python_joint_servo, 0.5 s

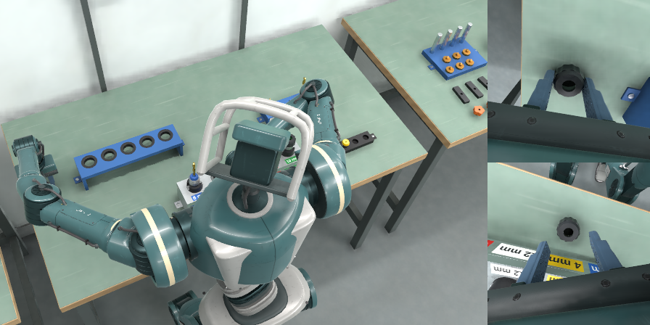R joints 82 31 -109 137 -112 79 -101, 242 -89 873, -1 0 -100, -49 87 1, 58. L joints 80 41 -109 45 -77 67 3, 569 420 819, -1 0 -100, 0 -100 0, 41. Torso joints 415. Base. Camera -484 335 2307, 49 -29 -82, -44 -89 6
right.servo_j([1.428, 0.544, -1.910, 2.386, -1.956, 1.379, -1.759])
right.gripper.move(0.058)
left.servo_j([1.396, 0.712, -1.897, 0.794, -1.347, 1.173, 0.061])
left.gripper.move(0.041)
torso.move(0.415)
base.move(0.000, 0.000, 0.000)

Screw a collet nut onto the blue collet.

right.servo_j([1.394, 0.538, -1.944, 2.360, -2.011, 1.359, -1.774])
left.servo_j([1.397, 0.713, -1.897, 0.795, -1.348, 1.172, 0.061])
left.gripper.move(0.031)
